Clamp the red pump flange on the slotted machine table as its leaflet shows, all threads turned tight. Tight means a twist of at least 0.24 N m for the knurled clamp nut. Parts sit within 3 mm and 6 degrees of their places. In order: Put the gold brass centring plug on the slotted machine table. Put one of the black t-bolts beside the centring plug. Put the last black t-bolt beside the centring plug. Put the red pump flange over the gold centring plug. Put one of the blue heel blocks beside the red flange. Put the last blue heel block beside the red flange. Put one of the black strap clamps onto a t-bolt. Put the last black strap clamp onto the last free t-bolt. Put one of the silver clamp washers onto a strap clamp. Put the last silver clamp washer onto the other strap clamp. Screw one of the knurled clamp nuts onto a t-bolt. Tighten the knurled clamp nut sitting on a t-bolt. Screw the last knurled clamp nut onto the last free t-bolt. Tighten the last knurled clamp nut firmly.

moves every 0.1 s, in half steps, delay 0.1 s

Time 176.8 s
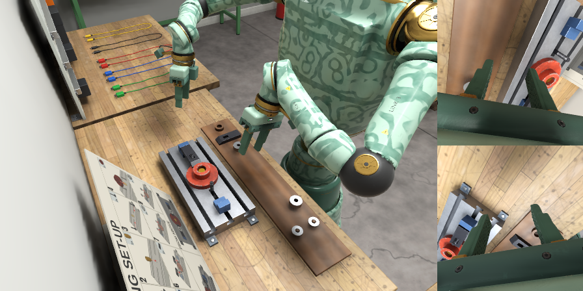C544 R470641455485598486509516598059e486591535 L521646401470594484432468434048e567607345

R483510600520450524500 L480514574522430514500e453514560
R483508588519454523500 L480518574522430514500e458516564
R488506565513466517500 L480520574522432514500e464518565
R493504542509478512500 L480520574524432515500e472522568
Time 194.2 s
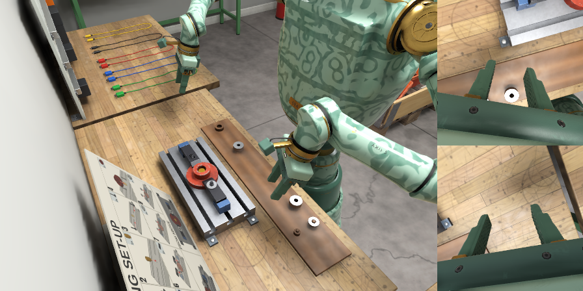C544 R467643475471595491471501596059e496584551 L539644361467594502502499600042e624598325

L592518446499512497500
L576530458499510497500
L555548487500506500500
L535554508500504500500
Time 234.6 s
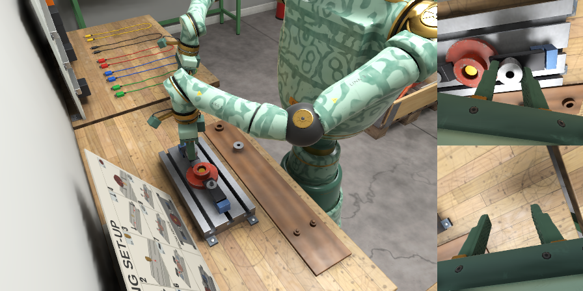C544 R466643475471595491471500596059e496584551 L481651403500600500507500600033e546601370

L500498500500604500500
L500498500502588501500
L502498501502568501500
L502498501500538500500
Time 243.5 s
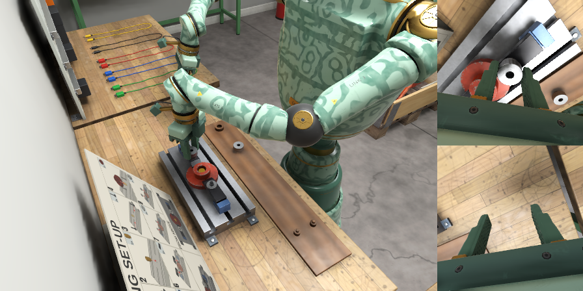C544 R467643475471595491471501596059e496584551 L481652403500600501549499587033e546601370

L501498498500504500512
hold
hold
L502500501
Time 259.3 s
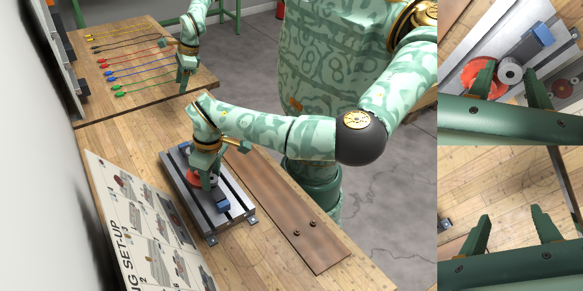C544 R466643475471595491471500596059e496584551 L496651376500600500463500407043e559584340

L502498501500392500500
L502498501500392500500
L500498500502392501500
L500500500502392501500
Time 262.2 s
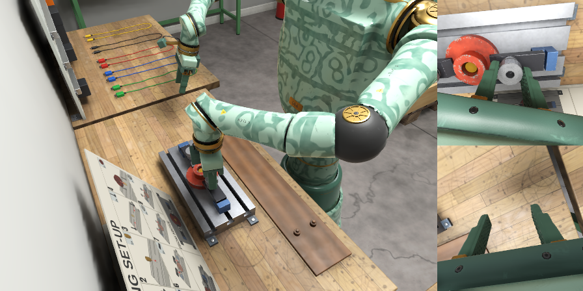C544 R466643475471595491471500596059e496584551 L496651375500600500499500400032e559583340

L500498500500608500500
L500500500500610500500
L502500501500610500500
L502498501499610502500
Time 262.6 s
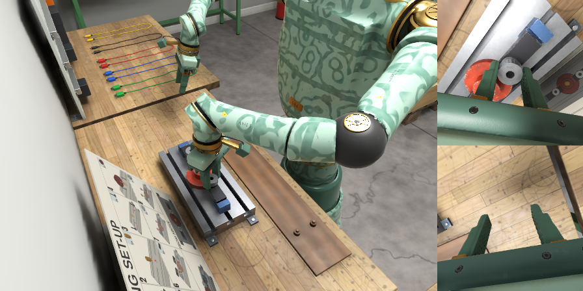C544 R466643475471595491471500596059e496584551 L496651375500600500436501423032e559585340

L500498500500610500500
L500498500500608500500
L500498500500608500500
L500498500499610502500
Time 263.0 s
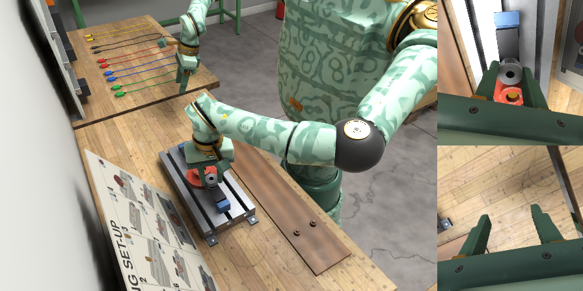C544 R467643475471595491471500596059e496584551 L496651376501600500400501491032e560588341

L500498500500610500500
L500498500502610501500
L500498500501608503500
L499498502499610502500
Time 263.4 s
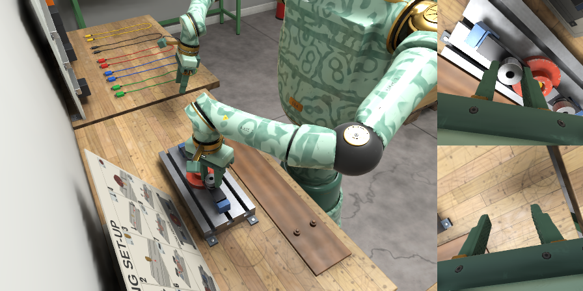C544 R466643475471595491471500596059e496584551 L496651375501600500423500564032e560592342

L499498502499610502500
L499498502500610500500
L500498500502608501500
L500498500502608501500
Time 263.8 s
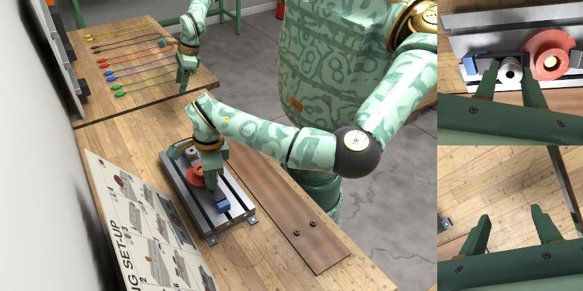C544 R467643475471595491471500596059e496584551 L496651376500600500491500600032e561594343

L500498500502598501500
L499498502500580500500
L499498502499554502500
L500498500501526503500
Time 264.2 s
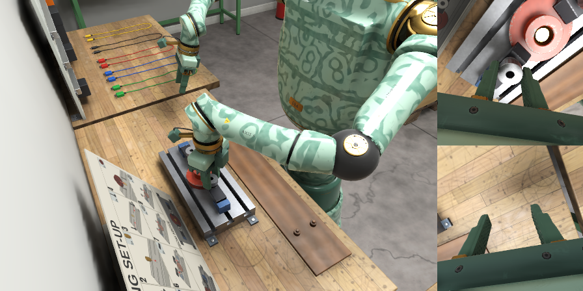C544 R467643475471595491471500596059e496584551 L496651375501600500556500583032e561597344

L500498500
hold
L500498500500500500500
hold
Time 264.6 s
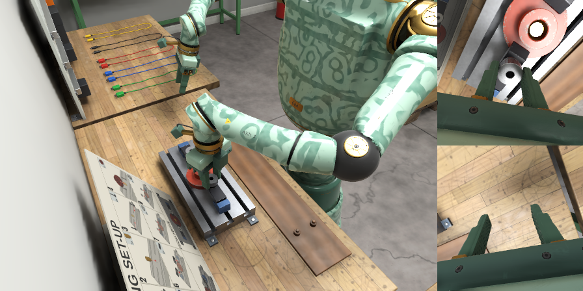C544 R467643475471595491471500596059e496584551 L496651375500600501565500576032e562597344

hold
L502498501500500500511
hold
hold
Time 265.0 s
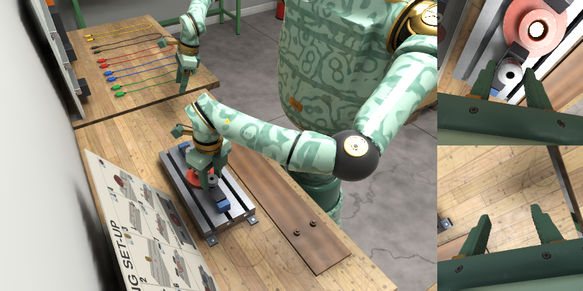C544 R466643475471595491471500596059e496584551 L496651376500600501565499576043e561597344

L500500500
L500500500499486502500
L500500500500462500500
L502498501500434500500
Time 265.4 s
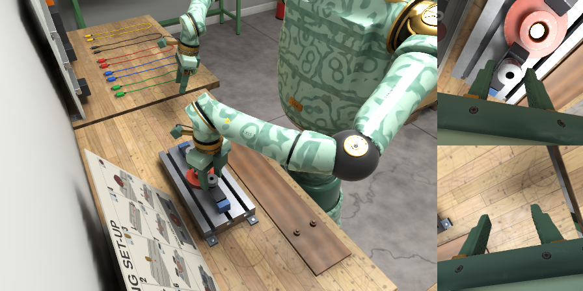C544 R466643475471595491471500596059e496584551 L496651376500600500556500583043e561597344

L502498501500408500500
L500500500500392500500
L501500498500386500500
L500498500500386500500
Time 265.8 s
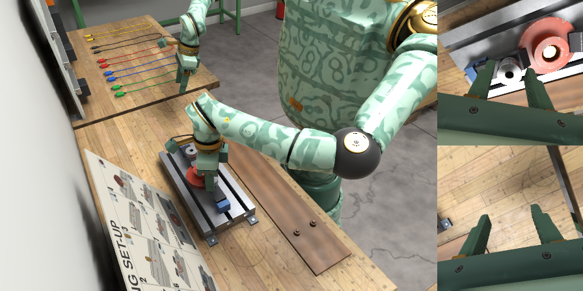C544 R467643475471595491471500596059e496584551 L496651376500600500498500600043e561595343

L502498501500386500500
L502500501500386500500
L500500500500386500500
L500500500500386500500
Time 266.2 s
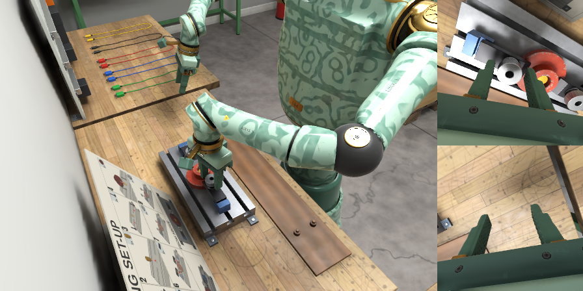C544 R466643475471595491471500596059e496584551 L496651376500600500425500567043e561592342

L500498500500386500500
L502498501500386500500
L502498501500386500500
L502498501500386500500
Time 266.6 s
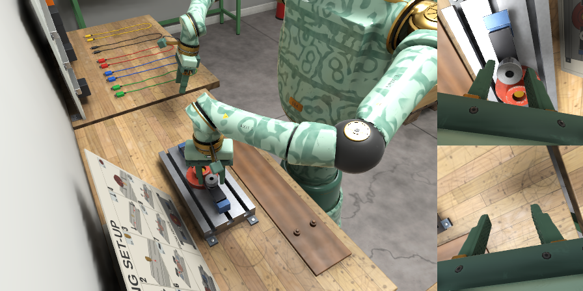C544 R467643475471595491471500596059e496584551 L496651376500600500402500481043e560588341

L502500501500386500500
L500498500500386500500
L500500500502386501500
L501500498500386500500
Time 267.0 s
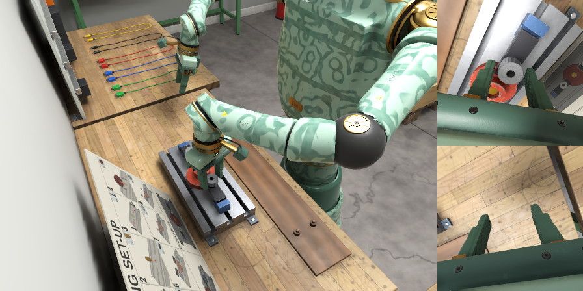C544 R466643475471595491471500596059e496584551 L496651376500600500439500421043e559585341

L503498499500386500500
L502498501500386500500
L500498500502386501500
L500500500502386501500
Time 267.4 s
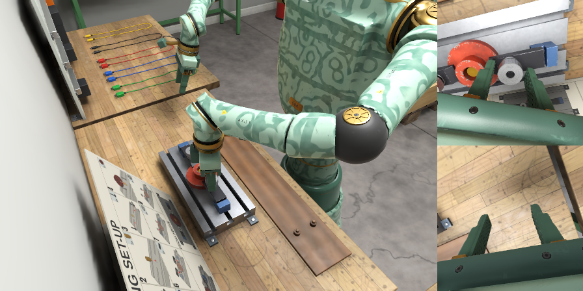C544 R466643475471595491471500596059e496584551 L496651376500600500516500401043e558582340

L500500500500386500500
L502500501500386500500
L500498500500386500500
L502498501500396500500
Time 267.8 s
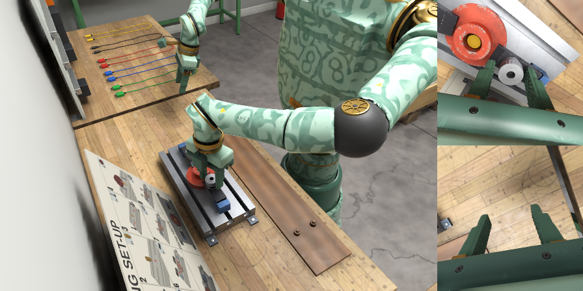C544 R466643475471595491471500596059e496584551 L496652375500600500588500453043e557577340

L500498500500416500500
L502498501502446501500
L501498498502474501500
L501498498
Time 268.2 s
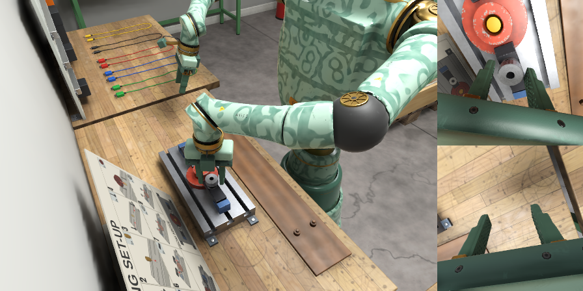C544 R466643475471595491471500596059e496584551 L496651376500600500600500493043e556575340

hold
L502500501500502500460
L502500501500502500460
L502500501500500500460
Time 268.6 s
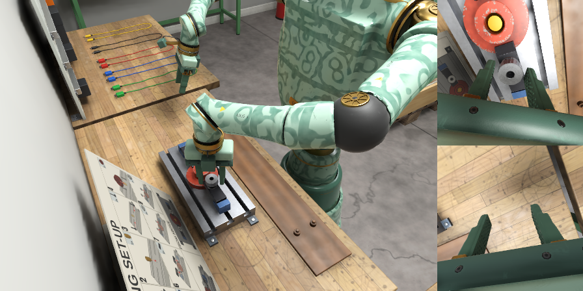C544 R466643475471595491471500596059e496584551 L496651375500600500600500494033e557575340

L500500500500500500490
L500500500500514500490
L500500500500538500490
L500500500500566500500
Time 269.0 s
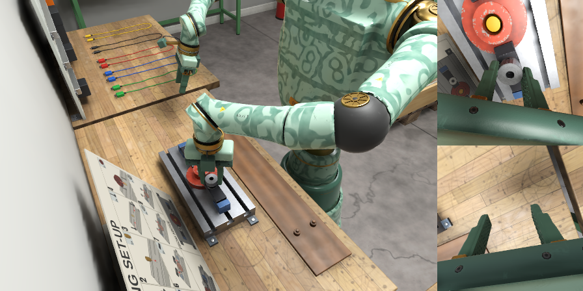C544 R467643475471595491471500596059e496584551 L496651375500600500599500487033e557575340

L500500500500592500500
L500500500500608500500
L500500500500614500500
L500500500499614502500
